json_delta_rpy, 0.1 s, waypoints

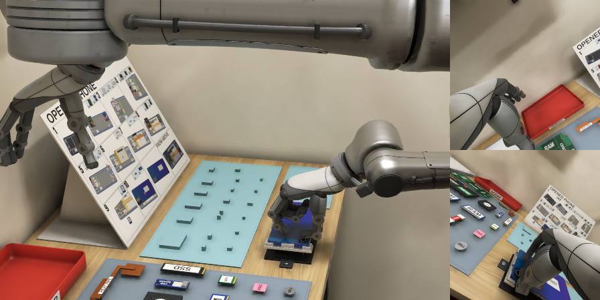R 362 -322 45, 17 0 -99, 98 -4 17, 7, tips 17 34 121, 18 69 124, 7 47 80, -11 43 71. L 672 -25 309, 0 0 -100, -100 0 0, 104, tips 9 10 133, 25 -112 135, 6 -113 135, -11 -113 131. Base. Camera 195 876 736, 22 -89 -39, -97 -23 -2

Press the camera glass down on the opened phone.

{"right": {"position": {"x": 1.3, "y": -1.1, "z": 14.8}, "rotation": {"roll": 0.1, "pitch": -0.5, "yaw": -0.3}, "grip": 0.13, "thumb": {"thumb_x": -1.2, "thumb_y": -6.5, "thumb_z": 6.0}, "index": {"index_x": -0.3, "index_y": -0.2, "index_z": 0.0}, "middle": {"middle_x": 0.0, "middle_y": 0.0, "middle_z": -0.3}, "ring": {"ring_x": 0.0, "ring_y": 0.1, "ring_z": -0.7}}, "left": {"position": {"x": 1.6, "y": -1.0, "z": -0.3}}, "base": {"forward": -0.2, "left": 0.2, "turn_left": 0.0}}
